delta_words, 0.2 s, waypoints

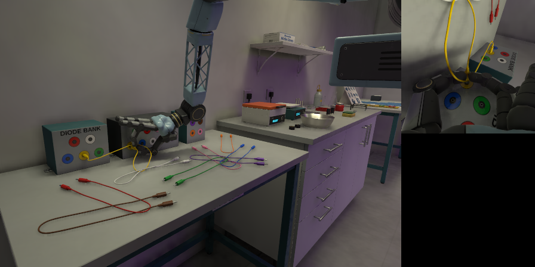R -251 276 901, -80 50 -33, -38 -85 -37, 3, tips 0 -15 160, 30 127 155, 0 11 162, -30 122 159. Camera 330, 0 24 97, 100 -2 0

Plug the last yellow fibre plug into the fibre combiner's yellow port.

R right 0 tipaway 0 close 3t500513492i500499500m500480487r500505495
